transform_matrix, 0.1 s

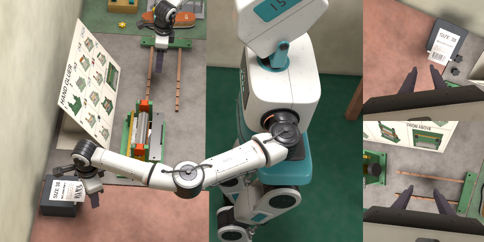R 423 -297 129, 6 0 -100, -3 -100 0, 68. L 618 301 116, 0 -1 -100, 46 -89 0, 43. Base. Camera 407 1136 1616, -4 -61 -79, -100 -1 5
right matrix: 0.998 -0.029 0.062 0.423 -0.030 -1.000 0.001 -0.297 0.062 -0.003 -0.998 0.129; gripper: 0.068
left matrix: 0.889 0.457 -0.005 0.618 0.457 -0.889 -0.006 0.301 -0.007 0.003 -1.000 0.116; gripper: 0.043
base: 0.000 0.000 0.000

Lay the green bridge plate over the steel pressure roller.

right matrix: 0.999 -0.031 0.045 0.416 -0.030 -1.000 -0.003 -0.355 0.045 0.002 -0.999 0.110
left matrix: 0.889 0.457 -0.004 0.618 0.457 -0.889 -0.005 0.301 -0.006 0.003 -1.000 0.116
